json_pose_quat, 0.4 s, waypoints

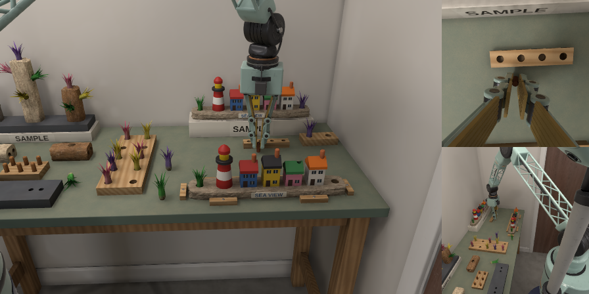R 888 2 45, 0 0 -100, 54 -84 0, 10. Base. Camera 55 -567 544, 67 58 -46, 66 -76 -1
{"arm": {"position": [0.888, 0.002, 0.045], "rotation": [0.000, -0.959, -0.282, 0.000], "gripper": 0.010}, "base": [0.000, 0.000, 0.000]}

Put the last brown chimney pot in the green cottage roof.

{"arm": {"position": [0.861, -0.048, 0.116], "rotation": [0.002, -0.994, -0.110, -0.001], "gripper": 0.000}}
